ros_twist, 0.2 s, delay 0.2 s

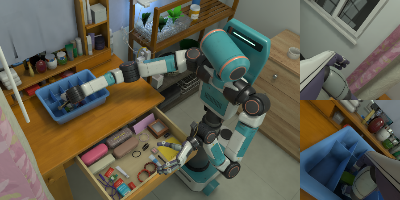R 654 -513 805, -5 0 -100, -3 -100 0, 9, tips 15 26 122, 15 67 123, 7 32 70, -7 28 65, -17 31 57. L 562 89 996, 70 -67 -26, -68 -73 4, 93, tips 15 10 122, 21 -103 119, 4 -105 123, -13 -106 119, -28 -102 98. Camera 1037 443 1994, -48 -46 -75, -75 66 8

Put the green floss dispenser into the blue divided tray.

right_twist: {linear: {x: 0.000, y: 0.000, z: 0.000}, angular: {x: 0.00, y: 0.00, z: 0.00}}
right_gripper: {position: 0.019}
right_thumb: {thumb_x: 0.000, thumb_y: -0.010, thumb_z: 0.000}
right_index: {index_x: 0.000, index_y: 0.012, index_z: 0.000}
right_middle: {middle_x: 0.000, middle_y: 0.003, middle_z: 0.034}
right_ring: {ring_x: -0.005, ring_y: 0.010, ring_z: 0.030}
right_little: {little_x: -0.001, little_y: 0.000, little_z: 0.025}
left_twist: {linear: {x: 0.000, y: 0.000, z: 0.000}, angular: {x: 0.00, y: 0.00, z: 0.00}}
left_gripper: {position: 0.093}
left_thumb: {thumb_x: 0.000, thumb_y: 0.000, thumb_z: 0.000}
left_index: {index_x: 0.000, index_y: 0.000, index_z: 0.000}
left_middle: {middle_x: 0.000, middle_y: 0.000, middle_z: 0.000}
left_ring: {ring_x: 0.000, ring_y: 0.000, ring_z: 0.000}
left_little: {little_x: 0.000, little_y: 0.000, little_z: 0.000}
